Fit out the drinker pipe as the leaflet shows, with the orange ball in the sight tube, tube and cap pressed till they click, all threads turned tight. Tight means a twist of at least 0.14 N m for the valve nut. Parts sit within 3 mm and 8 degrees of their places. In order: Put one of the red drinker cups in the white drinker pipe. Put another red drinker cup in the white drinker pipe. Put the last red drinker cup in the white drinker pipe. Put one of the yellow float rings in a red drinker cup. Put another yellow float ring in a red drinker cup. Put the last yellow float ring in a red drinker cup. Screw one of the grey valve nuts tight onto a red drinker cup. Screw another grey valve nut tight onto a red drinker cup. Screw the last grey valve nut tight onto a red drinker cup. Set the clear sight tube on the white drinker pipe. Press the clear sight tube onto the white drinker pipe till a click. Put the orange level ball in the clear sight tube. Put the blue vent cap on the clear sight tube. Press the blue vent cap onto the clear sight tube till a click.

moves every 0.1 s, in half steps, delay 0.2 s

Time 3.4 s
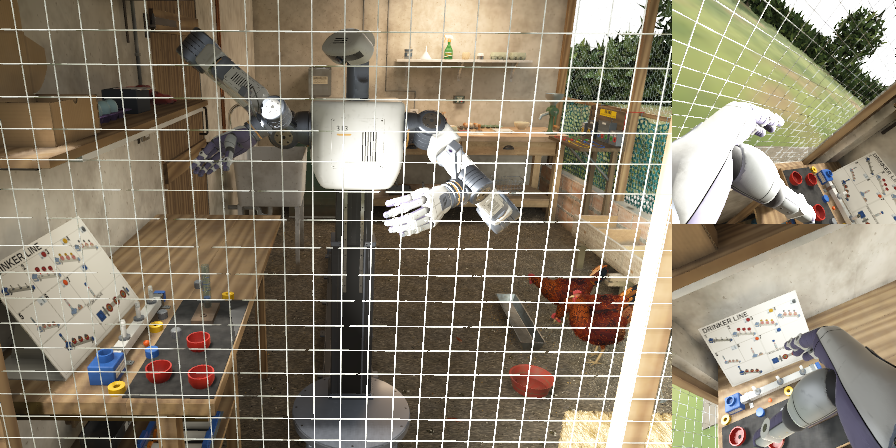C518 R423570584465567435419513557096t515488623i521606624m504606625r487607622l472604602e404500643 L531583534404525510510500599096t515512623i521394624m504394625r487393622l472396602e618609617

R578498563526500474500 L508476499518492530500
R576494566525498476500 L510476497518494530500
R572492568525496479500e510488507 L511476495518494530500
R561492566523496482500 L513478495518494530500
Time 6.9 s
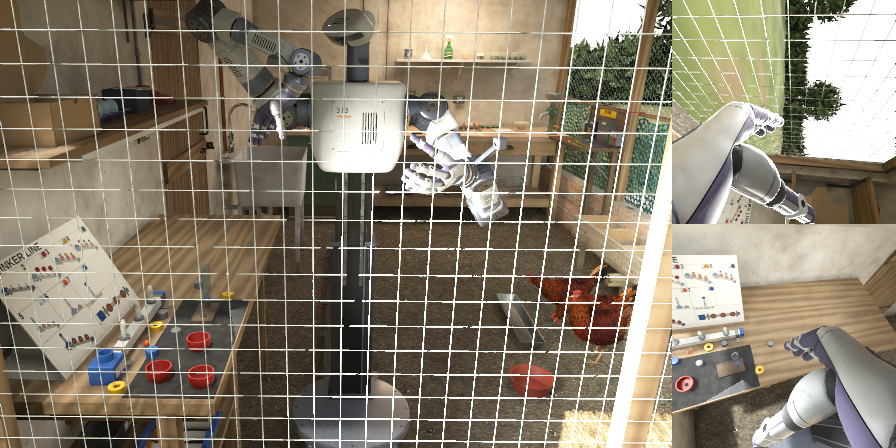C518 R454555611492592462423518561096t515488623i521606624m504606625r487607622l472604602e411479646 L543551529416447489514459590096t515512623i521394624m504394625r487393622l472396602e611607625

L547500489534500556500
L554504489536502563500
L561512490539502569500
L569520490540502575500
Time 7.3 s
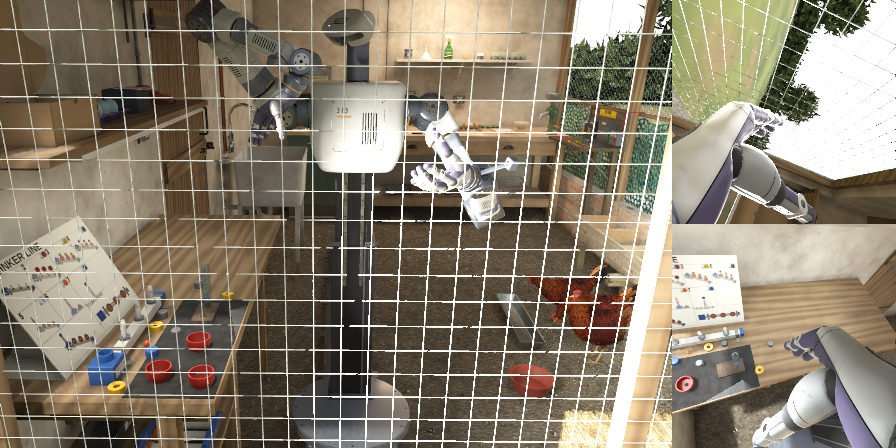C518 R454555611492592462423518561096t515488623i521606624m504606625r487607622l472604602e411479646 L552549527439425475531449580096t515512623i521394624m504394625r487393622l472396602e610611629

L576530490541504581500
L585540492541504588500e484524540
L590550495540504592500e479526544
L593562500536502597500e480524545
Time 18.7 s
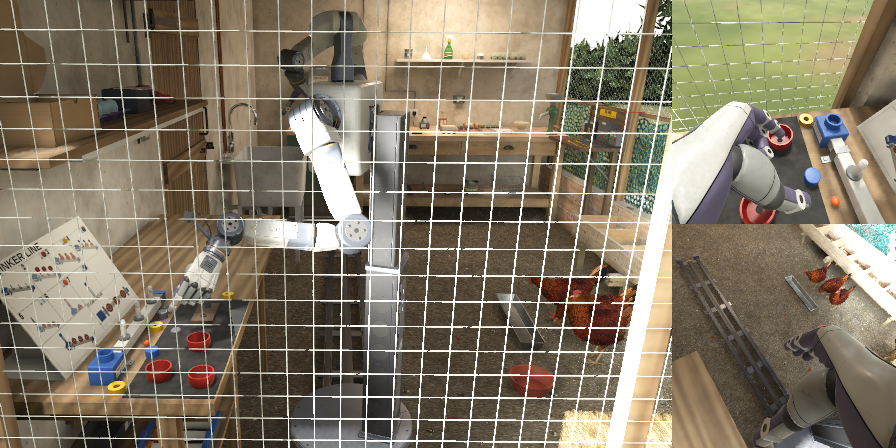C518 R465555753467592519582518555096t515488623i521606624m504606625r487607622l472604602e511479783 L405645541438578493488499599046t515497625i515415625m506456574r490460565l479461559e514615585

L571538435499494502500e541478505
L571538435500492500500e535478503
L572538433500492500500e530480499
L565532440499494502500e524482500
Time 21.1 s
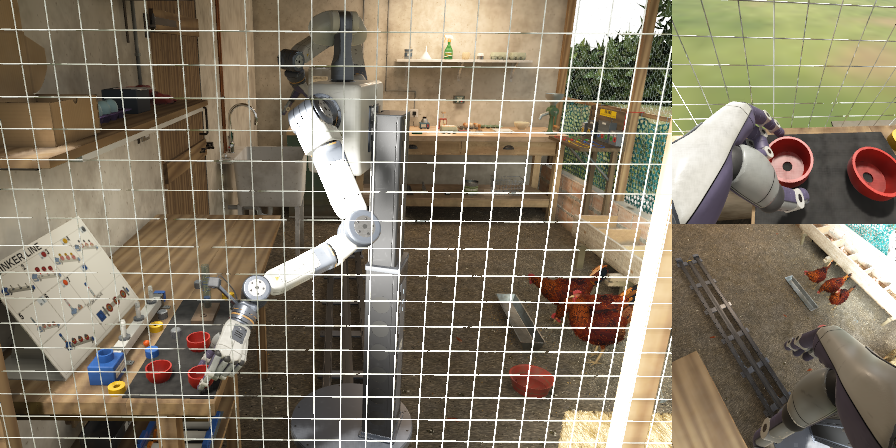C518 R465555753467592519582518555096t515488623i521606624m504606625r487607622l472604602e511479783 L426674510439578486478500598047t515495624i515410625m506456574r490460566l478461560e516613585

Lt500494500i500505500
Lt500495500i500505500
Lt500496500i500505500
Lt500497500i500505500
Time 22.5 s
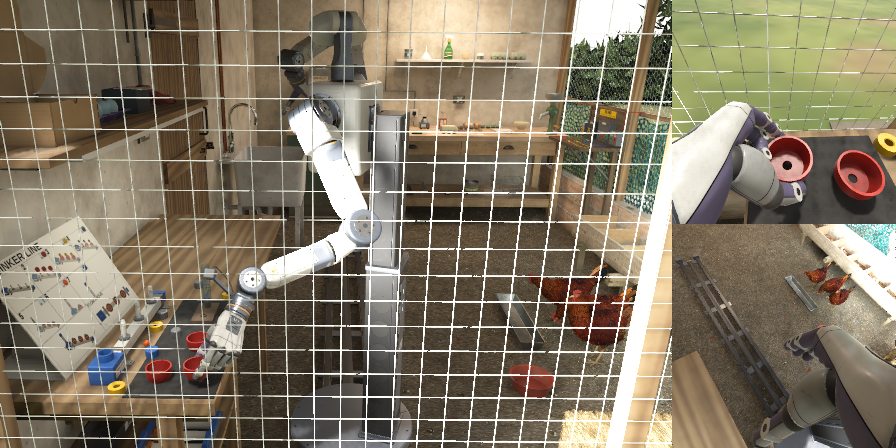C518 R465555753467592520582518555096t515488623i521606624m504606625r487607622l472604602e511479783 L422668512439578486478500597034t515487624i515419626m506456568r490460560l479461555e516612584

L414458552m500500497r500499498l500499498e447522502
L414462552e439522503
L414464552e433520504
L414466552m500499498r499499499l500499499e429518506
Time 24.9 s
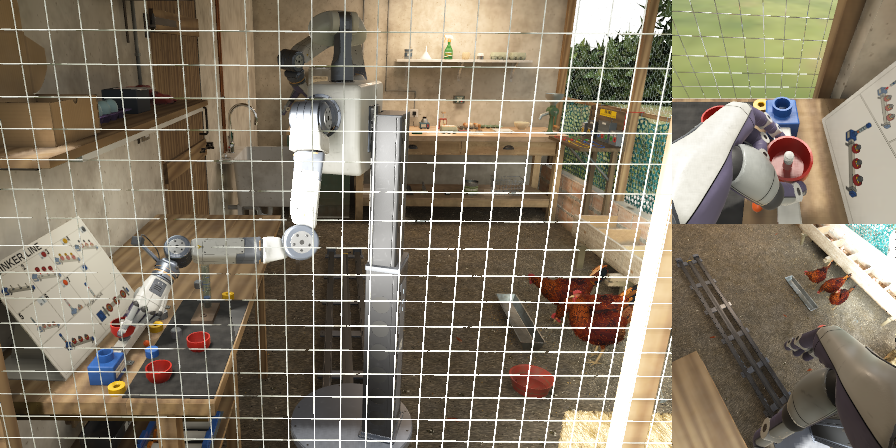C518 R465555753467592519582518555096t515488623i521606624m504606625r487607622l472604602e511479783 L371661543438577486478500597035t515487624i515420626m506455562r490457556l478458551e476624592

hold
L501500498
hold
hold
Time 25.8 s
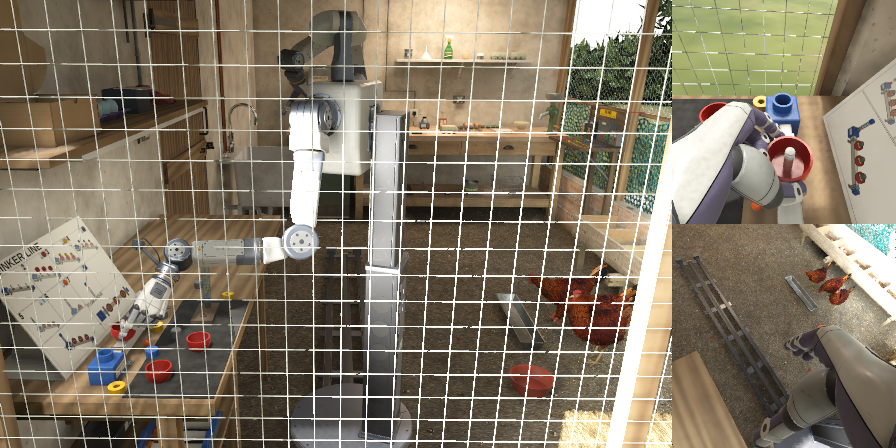C518 R465555753467592519582518555096t515488623i521606624m504606625r487607622l472604602e511479783 L371663543438577486478500597035t515488625i515420626m506455562r490457556l478458551e476623591

Lt500508500i500492499m500501503r500501502l500501501
Lm500501506r500500504l501502505
Lt500503500r500501504l500501503
Lm500500506r500503504l501502503
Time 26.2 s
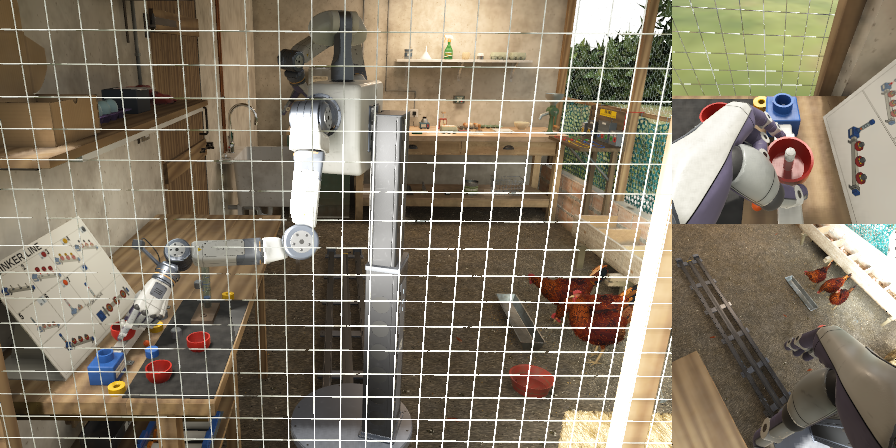C518 R465555753467592520582518555096t515488623i521606624m504606625r487607622l472604602e511479783 L371663543438577486478500597042t515493625i515415626m506455563r490457556l478458551e476623591

L504488498m500500506r500503504l501502503
L509466494r500501505
L532460479m500500503
L565474458r500500502l500500502e561490473
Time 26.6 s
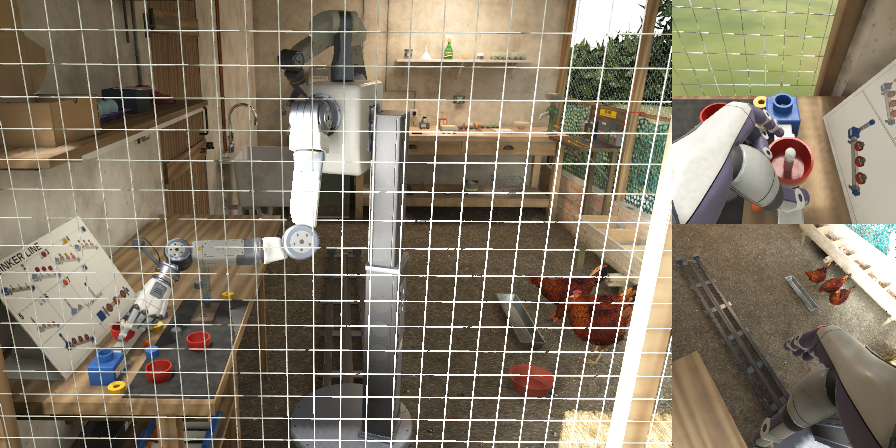C518 R465555753467592520582518555096t515488623i521606624m504606625r487607622l472604602e511479783 L371662543438577486478500597047t515496625i515410625m506456571r490460562l479461556e477623591

L589494443r500500501e582484468
L596504438e587480471
L593510439500502500500l500499501
L593514439
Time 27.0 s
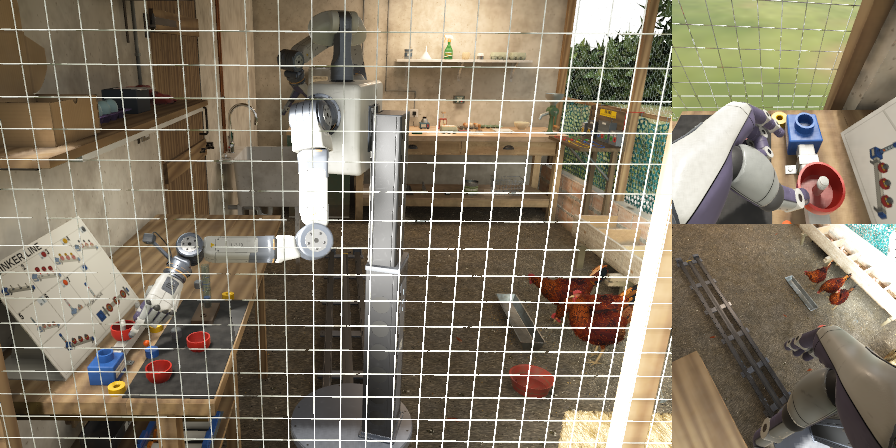C518 R465555753467592519582518555096t515488623i521606624m504606625r487607622l472604602e511479783 L383657535438577486478500597047t515496625i515410625m506456574r490460566l479462559e488621586

L588516442e572474485
L578516450e562472485
L556510463
L527506483
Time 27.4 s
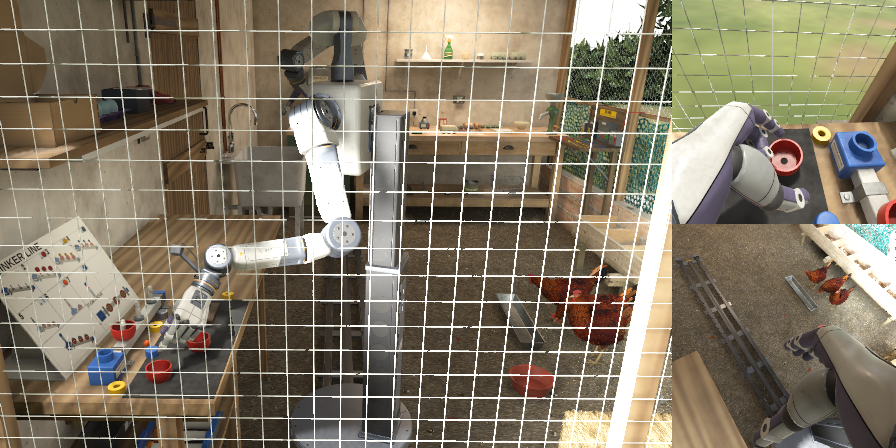C518 R465555753467592519582518555096t515488623i521606624m504606625r487607622l472604602e511479783 L403659522438577487479500598047t515496625i515410625m506456574r490460566l478461560e505616582

L505502496500500500500
hold
L499500502
hold
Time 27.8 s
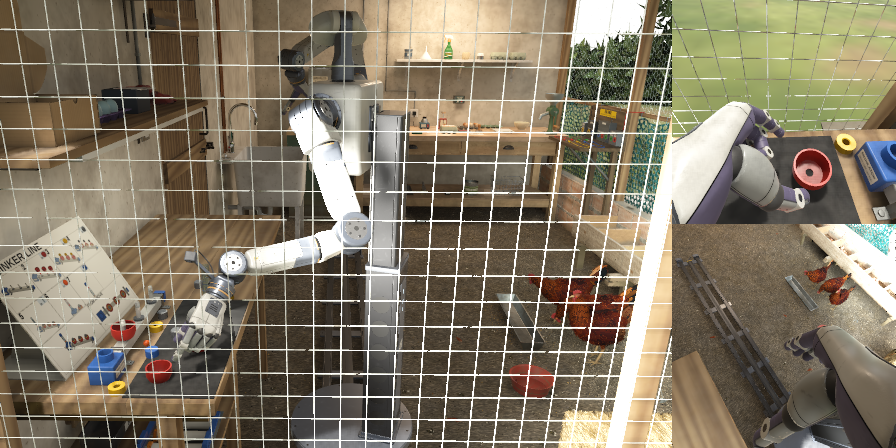C518 R466555753467592520582518555096t515488623i521606624m504606625r487607622l472604602e511479783 L411661517438577487479500598047t515496625i515410625m506456574r490460566l478461560e511613581

hold
hold
hold
L500502500
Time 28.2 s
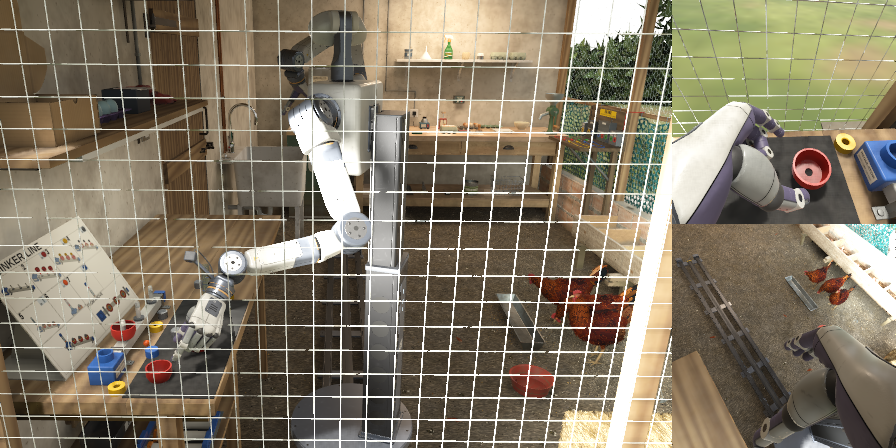C518 R465555753467592520582518555096t515488623i521606624m504606625r487607622l472604602e511479783 L410661517438577487479500598047t515496625i515410625m506456574r490460566l478461560e511613581

hold
hold
L481522496500502500500
L460544491
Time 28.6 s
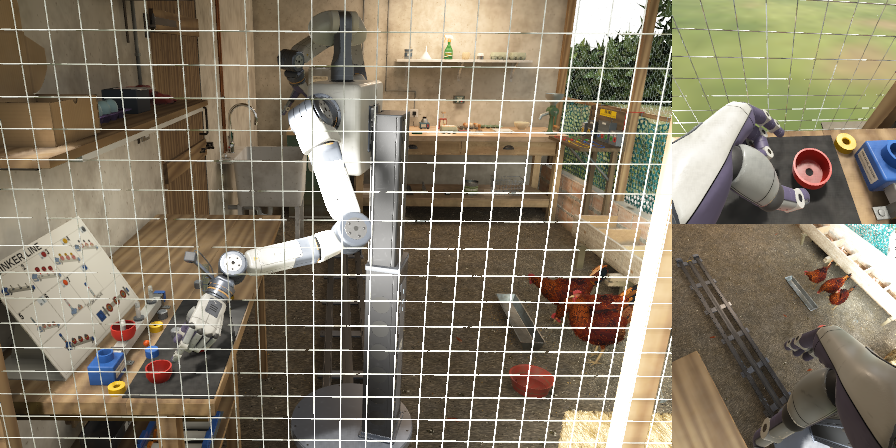C518 R465555753467592520582518555096t515488623i521606624m504606625r487607622l472604602e511479783 L411661517438577487479500598047t515496625i515410625m506456574r490460566l478461560e511613581

L455550490
L463542493
L475532497
L485518497
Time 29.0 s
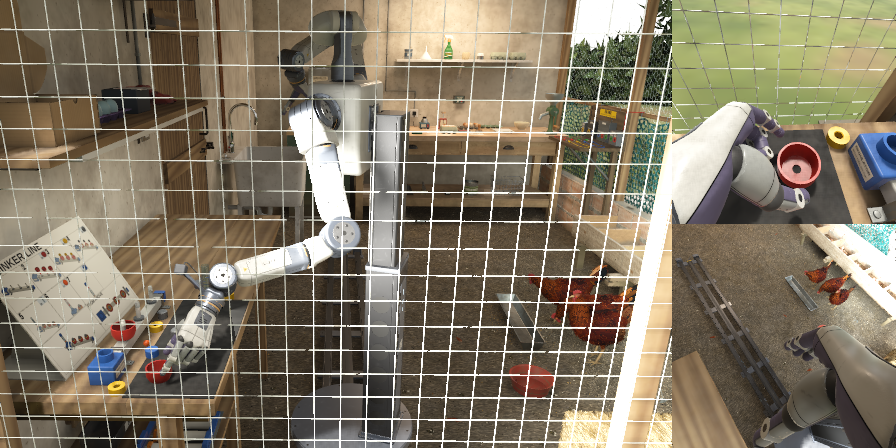C518 R465555753467592520582518555096t515488623i521606624m504606625r487607622l472604602e511479783 L403669516438577487480500598047t515496625i515410625m506456574r490460566l478461560e503616581

L494508498
hold
hold
hold
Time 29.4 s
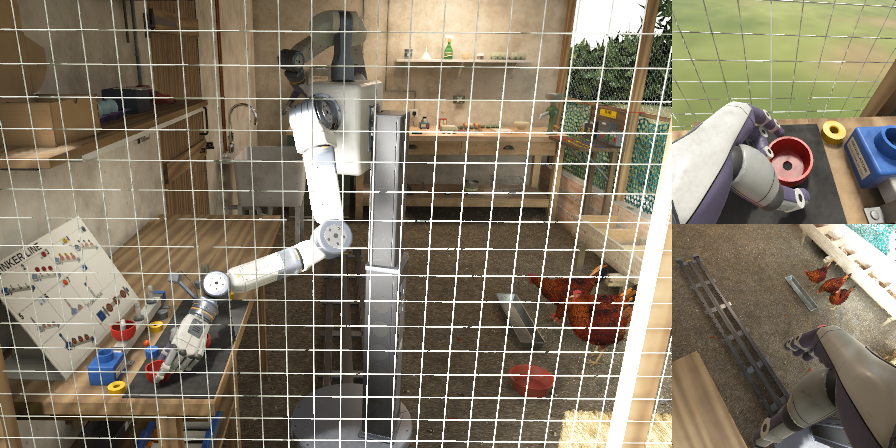C518 R465555753467592519582518555096t515488623i521606624m504606625r487607622l472604602e511479783 L400673515438577487480500598047t515496625i515410625m506456574r490460566l478461560e498618582

hold
Lt500496500i500506500
hold
Li500506500
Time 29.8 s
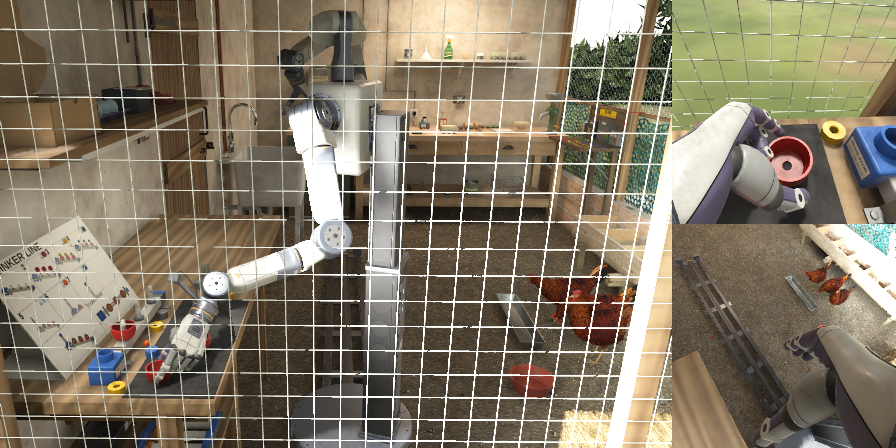C518 R465555753467592520582518555096t515488623i521606624m504606625r487607622l472604602e511479783 L400673515438577487480500598047t515496625i515411625m506456574r490460566l478461560e498618582

Lt500497500i500506500
Lt500497500i500505500
Lt500497500i500505500
Lt500497500i499500500
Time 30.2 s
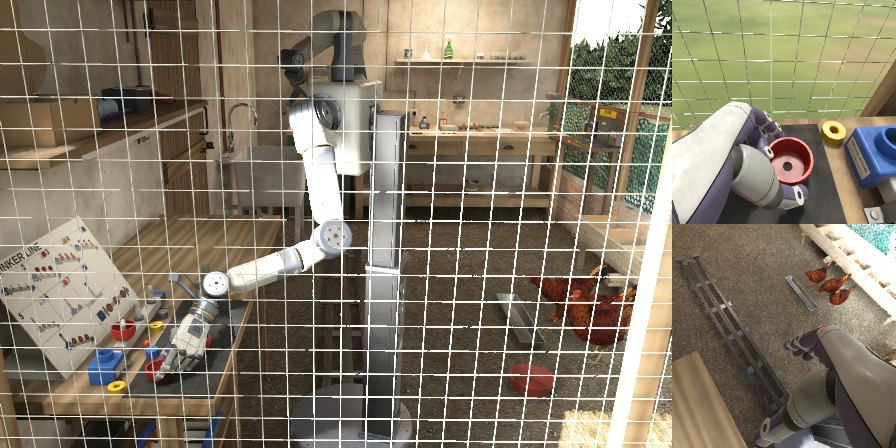C518 R465555753467592520582518555096t515488623i521606624m504606625r487607622l472604602e511479783 L400673515438577487480500598038t515491625i515419625m506456574r490460566l478461560e498618582

Li500504500
Lt500493499i501508499m500500498r500500498l501500498
Lt500490499i501512499m500500497r500500497
L500496500m500500497r500500497l501500497e504496491
L498476503500502500500t501487499i501513498m500500497r500500497
L493454510500508500500m500500497r500500497l501500497
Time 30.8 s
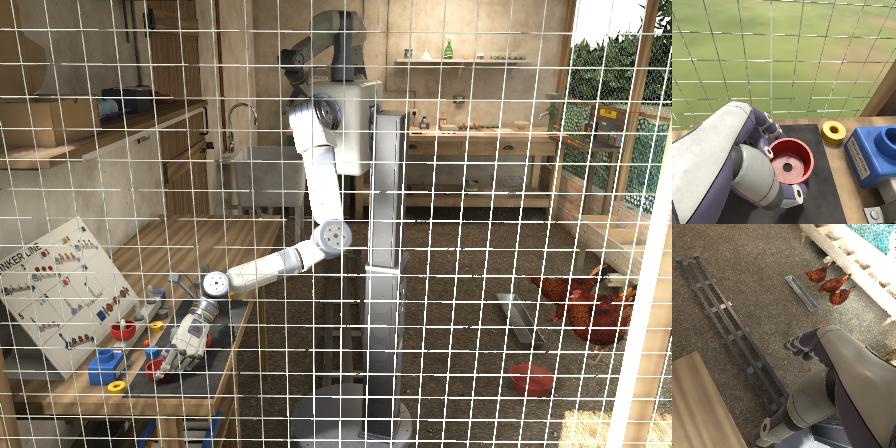C518 R465555753467592520582518555096t515488623i521606624m504606625r487607622l472604602e511479783 L400673515438577487480500598035t515490624i515422625m506456572r490460564l479461558e498618582

L481442533500514500500m500500497r500500497
L469438557500520500500
L459442574500524500500i501512499m500500497r500499497l500500498e512486484
L456452579500524500500e503488482
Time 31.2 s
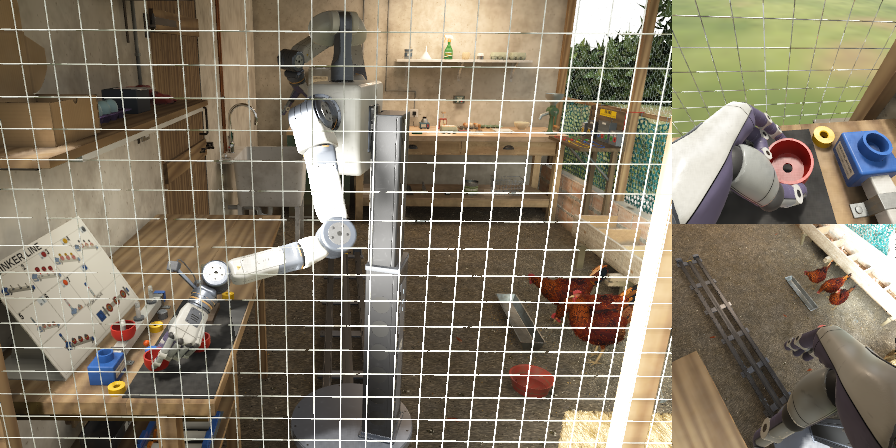C518 R465555753467592520582518555096t515488623i521606624m504606625r487607622l472604602e511479783 L398665518437577490485500599035t515490624i515422625m506456568r490460560l479461555e501616579

L452460581500524500500m500500497l500499498e494494488
L452464584500524500500e487498491
L451468586500522500500m500499498r499499499l500499499e480500493
L450472587500522500500e475500494
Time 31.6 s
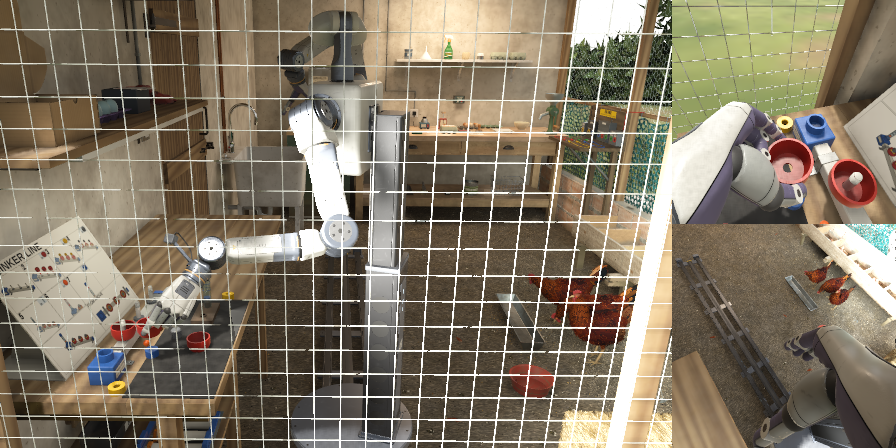C518 R465555753467592520582518555096t515488623i521606624m504606625r487607622l472604602e511479783 L389654536437578501502500600035t515489624i515422626m506456565r490459558l479460553e502614576

L450478587500524500500
L451486586500524500500m500500499r500499499l500499499
L455498576502522501500
L464508560502518501500
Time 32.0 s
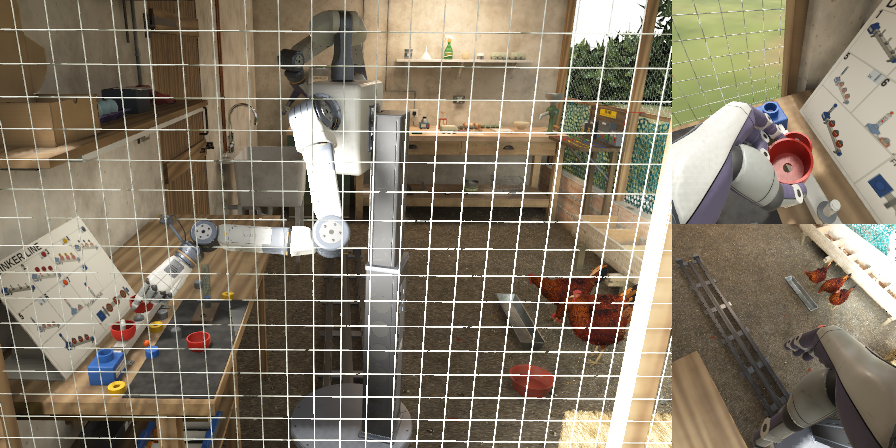C518 R465555753467592520582518555096t515488623i521606624m504606625r487607622l472604602e511479783 L379648555438578511519501598035t515489624i515422626m506455563r490459557l478459552e497614575

L481510533500510500500
hold
L500502500
hold
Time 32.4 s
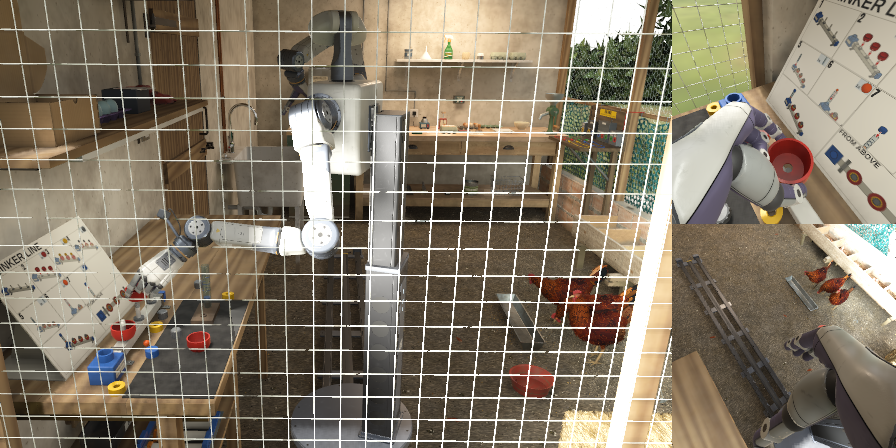C518 R465555753467592520582518555096t515488623i521606624m504606625r487607622l472604602e511479783 L371649568440578519531501595035t515489624i515422626m506455563r490458556l478458551e491616577

hold
L497508498501500498500
L496516495e495498494
L498520496
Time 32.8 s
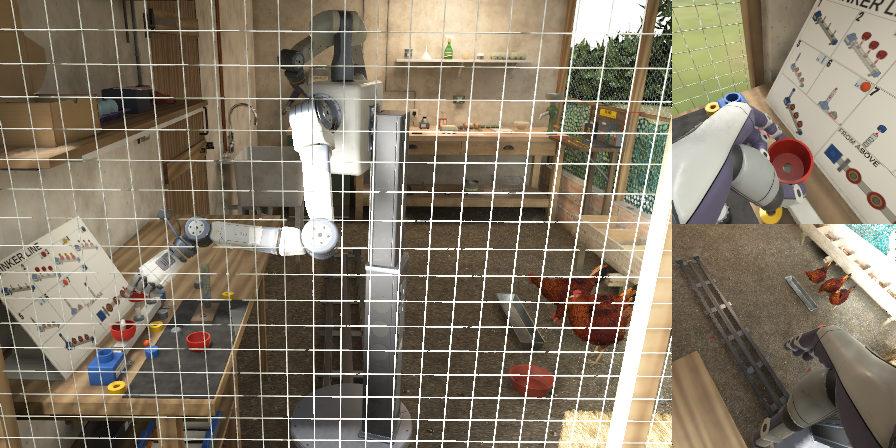C518 R465555753467592520582518555096t515488623i521606624m504606625r487607622l472604602e511479783 L371649568440578519531500595035t515489624i515422626m506455563r490458556l478458551e491616577

L500522497
L500528500
L500534500
L500536500
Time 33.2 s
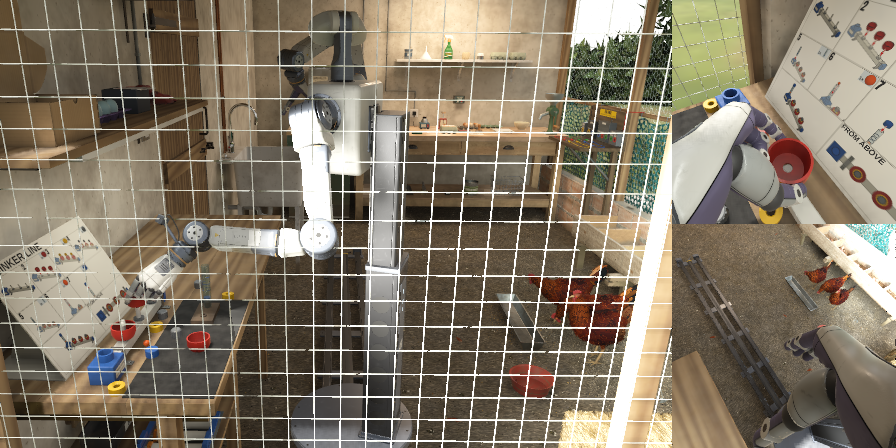C518 R465555753467592519582518555096t515488623i521606624m504606625r487607622l472604602e511479783 L371653567440578520531500595035t515489624i515422626m506455563r490458556l478458551e490616577

L500532500
L500524500
L500516500
L500508500
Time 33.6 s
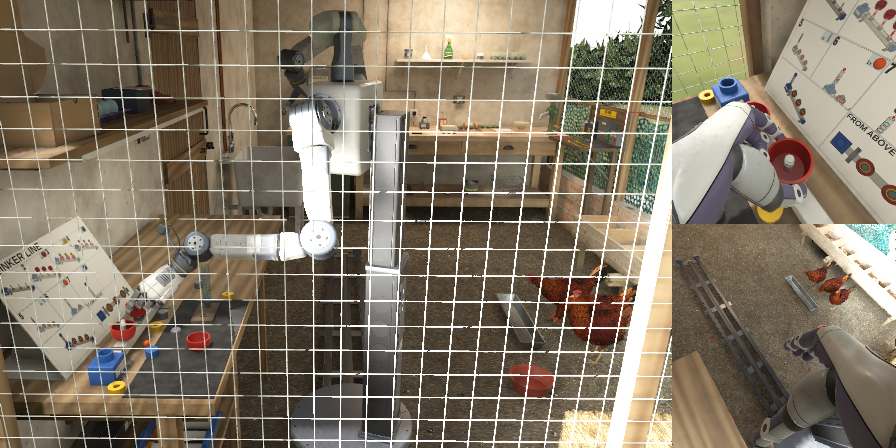C518 R465555753467592519582518555096t515488623i521606624m504606625r487607622l472604602e511479783 L370660567440578520531500595035t515489624i515422626m506455563r490458556l478458551e490618580

hold
hold
hold
hold
hold
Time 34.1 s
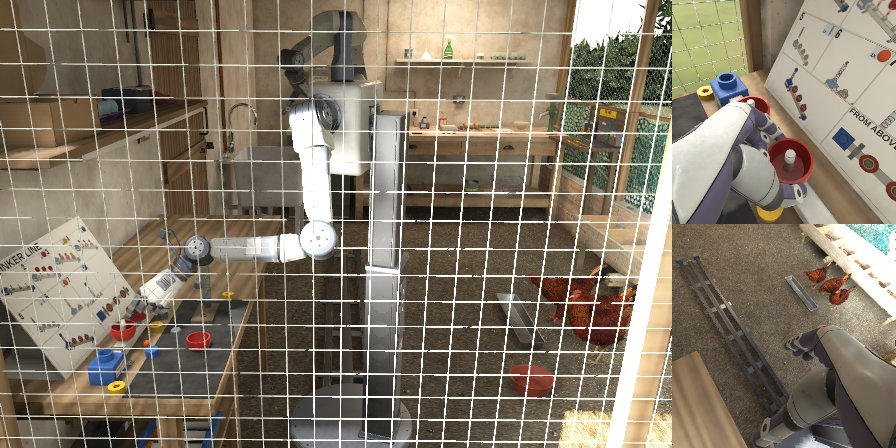C518 R465555753467592519582518555096t515488623i521606624m504606625r487607622l472604602e511479783 L371662567440578520531500595035t515489624i515422626m506455563r490458556l478458551e490619581

L498500499
Lt499488499r500499499
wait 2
Lt501494500i501506499
Lt501500500i500499500
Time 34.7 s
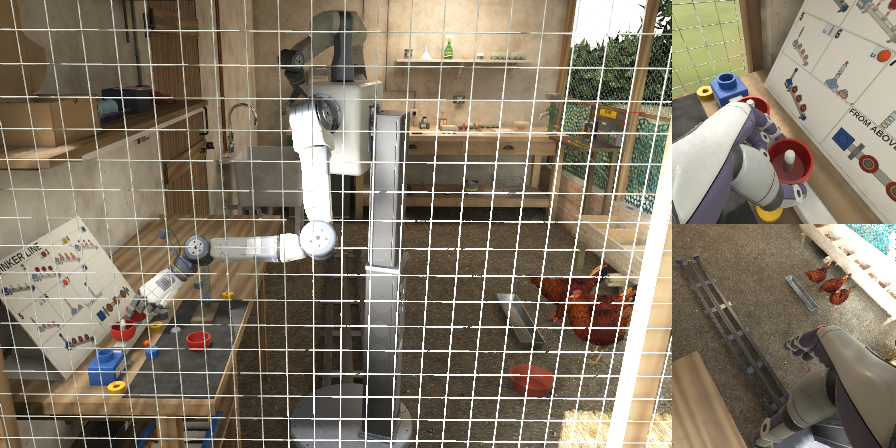C518 R465555753467592519582518555096t515488623i521606624m504606625r487607622l472604602e511479783 L370662567440578520531500595035t515489624i515422626m506455563r490457556l478458551e490619581

Lt501502500i500498500
Lt500504500i500496500
Lt500508500i500489500m500501503r500502502l500501501
Lm500501507r500501504l501503503
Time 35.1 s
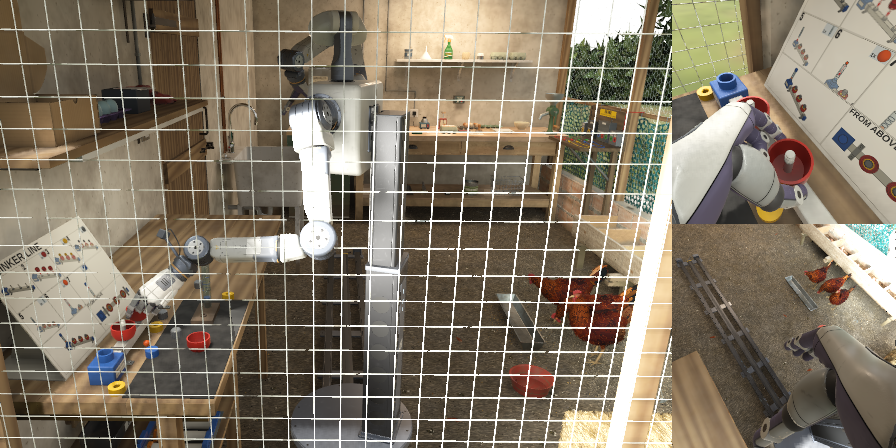C518 R465555753467592520582518555096t515488623i521606624m504606625r487607622l472604602e511479783 L370662567440578520531500595038t515491624i515421626m506455563r490457556l478458551e490619581

Lt500501500i500494500m500502507r500503505l501502505
Li500499500m500500506r500501506
L510494497500498500500m500500505l500500502e509494491
L526482491r500499503l500500503
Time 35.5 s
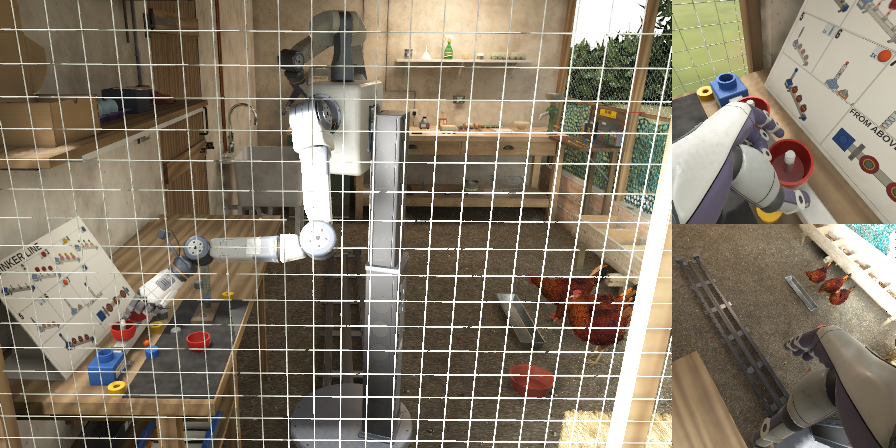C518 R465555753467592520582518555096t515488623i521606624m504606625r487607622l472604602e511479783 L370662567440578520531500595049t515498624i515410626m506457569r490459559l479461554e490619581

L552478483500494500500r500500502
L577484474501490498500r500500502
L594492469501486498500r500500502l500500502e583482505
L599496468498486499500e586478510
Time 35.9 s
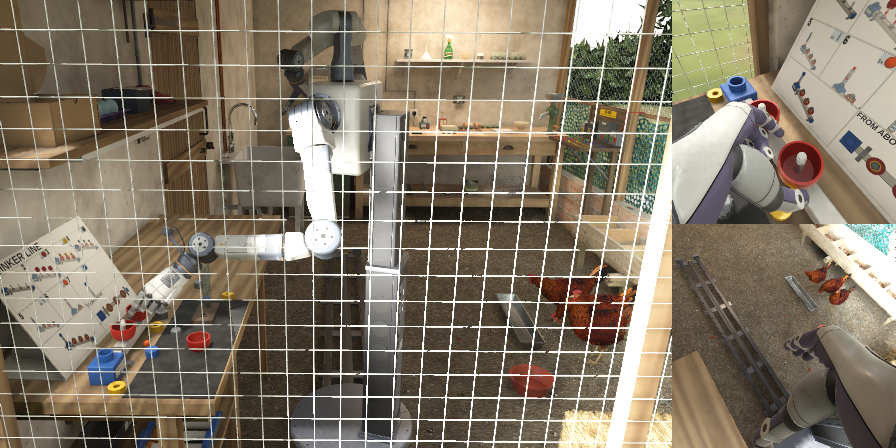C518 R465555753467592520582518555096t515488623i521606624m504606625r487607622l472604602e511479783 L376659565440578518529500596047t515496624i515410626m506457574r490460564l478461558e495617579

L598500466498486499500e584478516
L598502466500486497500e581476521
L598504466500486497500l501500500e577472523
L598506466500486497500e575470526
